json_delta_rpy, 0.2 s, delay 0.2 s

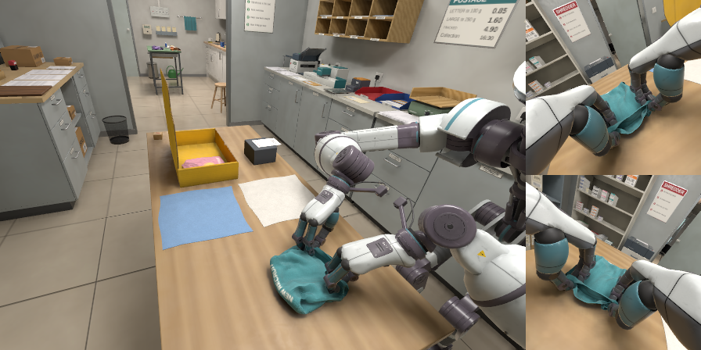R 773 -90 22, 12 17 -98, 98 14 15, 0, tips 23 53 149, 29 72 153, 6 69 151. L 768 20 23, 12 -17 -98, -98 13 -15, 8, tips 22 -47 151, 29 -73 152, 6 -76 153. Base. Camera 1118 276 525, -37 -77 -52, -92 39 7

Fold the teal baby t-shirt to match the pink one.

{"right": {"position": {"x": 2.6, "y": 0.7, "z": 0.1}, "thumb": {"thumb_x": -0.4, "thumb_y": 2.5, "thumb_z": -0.8}, "index": {"index_x": -0.6, "index_y": -1.0, "index_z": 0.3}, "middle": {"middle_x": -0.1, "middle_y": -1.7, "middle_z": 0.1}}, "left": {"position": {"x": 2.0, "y": 0.4, "z": -0.7}, "grip": 0.00, "thumb": {"thumb_x": 1.1, "thumb_y": -6.1, "thumb_z": -2.0}, "index": {"index_x": 0.0, "index_y": 5.0, "index_z": -1.5}, "middle": {"middle_x": 0.0, "middle_y": 2.0, "middle_z": -1.1}}}
